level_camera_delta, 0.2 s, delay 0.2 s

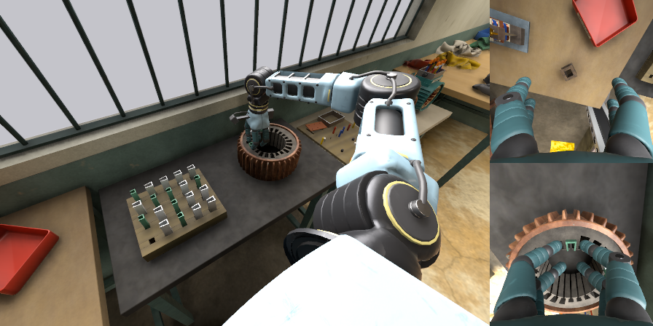R 40 476 561, -1 100 3, -32 -3 95, 24, tips 19 -21 131, 19 20 132, -19 16 130, -19 -16 130. L -538 304 -2, 0 100 0, 66 0 75, 112, tips 19 66 131, 19 -66 131, -19 -66 131, -19 66 131. Base. Head -49 46. Camera 592, 0 72 69, 100 0 0

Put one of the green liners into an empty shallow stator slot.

R501483498499500499499t500502500i500501500m500504501r500497501 L500500500500500500500 B500500500 E501500
